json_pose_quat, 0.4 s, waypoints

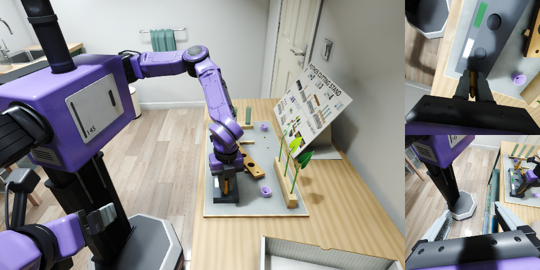R 345 -328 1107, -31 69 -66, 83 54 17, 94. L 528 4 902, 0 -1 -100, 89 46 0, 17. Base. Camera 642 -479 1449, -29 77 -57, 95 31 -6
{"right": {"position": [0.345, -0.328, 1.107], "rotation": [0.321, -0.403, -0.816, -0.262], "gripper": 0.094}, "left": {"position": [0.528, 0.004, 0.902], "rotation": [0.003, 0.522, 0.853, -0.004], "gripper": 0.017}, "base": [0.000, 0.000, 0.000]}

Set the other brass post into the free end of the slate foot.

{"right": {"position": [0.346, -0.328, 1.107]}, "left": {"position": [0.527, 0.005, 0.898], "rotation": [0.003, 0.569, 0.822, -0.004], "gripper": 0.000}}
